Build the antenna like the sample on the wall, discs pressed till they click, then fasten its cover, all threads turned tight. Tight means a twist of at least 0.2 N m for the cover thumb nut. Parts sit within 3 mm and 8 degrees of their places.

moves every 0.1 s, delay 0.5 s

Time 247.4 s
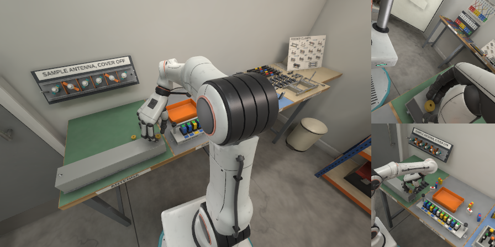C546 R468628357499600499439498421033t521540676i534594678m509594678r486557593l470556584e519537293

R502500500500504500500t500503500i499498499
R502500500501521500500t500504500i499499499
R502499499501539500500t500504500
R501498499501547501500t500504500
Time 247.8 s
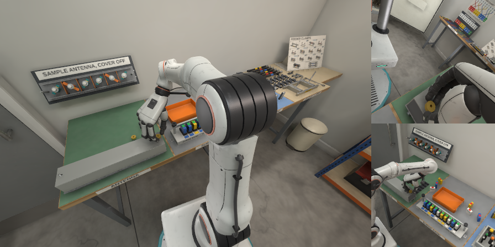C546 R468628356499600498439498421023t521544676i534587678m509589678r486557593l470556584e519537294

R501499499501549501500t501502499i499497499m500497499
R501499499502546501500t501506498i499495499m500495499r500501497l500500497
R501498499502542501500t501510497i499493498m499494498r500500496l501500496
R501498500502538501500r500500496
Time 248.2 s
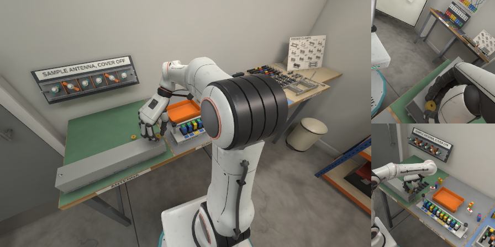C546 R468628356500600498418499443019t521548677i534586678m509591678r486557593l470556584e522535286

R501498500503534501500m500496498r500500496l501501496
R501498500503531500500r500501496
R501499500502528500500r500501496l501501497
R501499501502525500500m500497499r500501496l500501497
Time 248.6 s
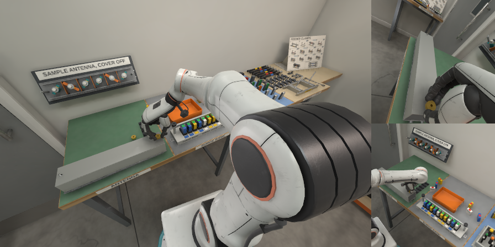C546 R468628356499600498400499501017t521549676i534585678m509589678r486557592l470556583e527534270

R501498501501522500500
R501498501501520500500i498493498r500501496l500501497
R501499501501520500500
R501498501501519500500r499501497l500501497
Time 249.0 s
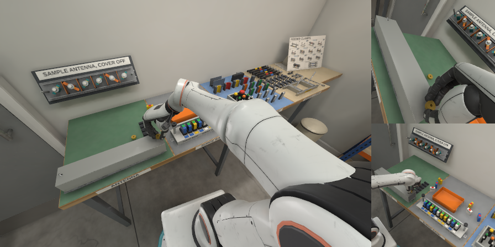C546 R468628356499600499416499554016t522549676i535585678m509588677r486558586l470557578e536537250

R501498501501518499500
R501499501501519499500r499502499l500501499
R501499501500520499500
R502498502500521499500
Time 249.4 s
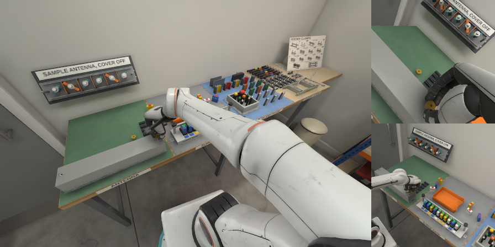C546 R468628356498600500438499579016t522549676i534585678m509588677r486558581l469558574e542539245

R502499502500523499500
R501499501500526499500
R501498502501529499500
R502498502500535499500
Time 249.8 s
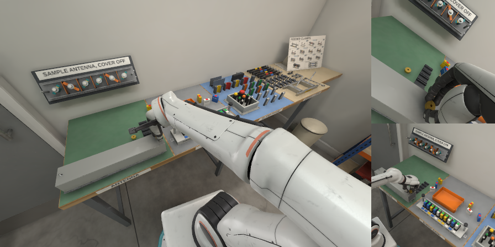C546 R467628355498600501463499593016t522549676i534585678m509588677r485560580l469560572e546539246

R502499502500543499500
R501499502499548498500t499511497m500499500r500501499
R502499502499550498500
R502499502499551499500
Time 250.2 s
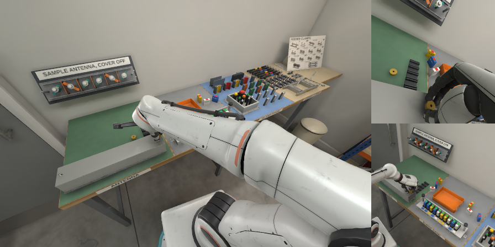C546 R467628356498600502501498600017t522548677i534585678m509587677r485560580l469560572e546538253

R502499501499552499500
R502500501498553499500
R503500501498553499500
R503500500498552500500t503513496i499496498
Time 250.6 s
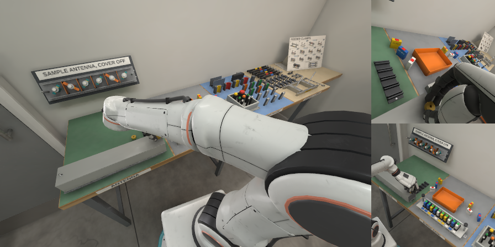C546 R467628356500600503566498575017t521547677i534584678m509587677r486561579l469560572e531534269

R503500500498552500500t504512497i499497499
R503500500498553500500
R502500500498552501500
R503500500498551501500t504513496
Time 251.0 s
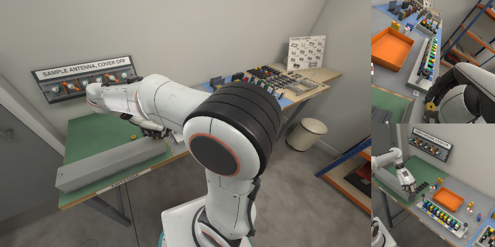C546 R467628356501600502599499516017t519547677i534583678m509587677r486561579l469560572e515535280

R503500499499552501500
R503500499499551501500
R503499499499549502500
R502499499499538502500
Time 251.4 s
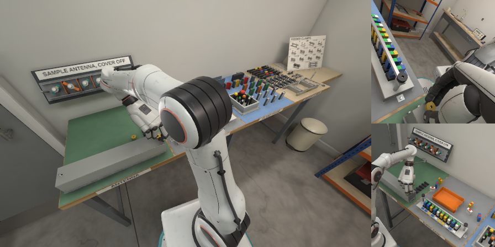C546 R467628357502600501580499441017t520547677i534584678m509587678r486561579l469560572e504540295

R502499499500519502500
R502499499500505502500
hold
hold
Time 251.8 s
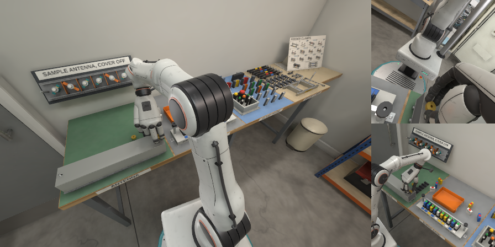C546 R468628357502600498507498400017t520549676i534584678m509588678r486561579l469560572e509542303

R501499499500500501500t502506498i499497499m500499499
Rt500501500i500499500m500499500
Rt500499500i500501500m500501500
Rt500499500i500502500m500502500
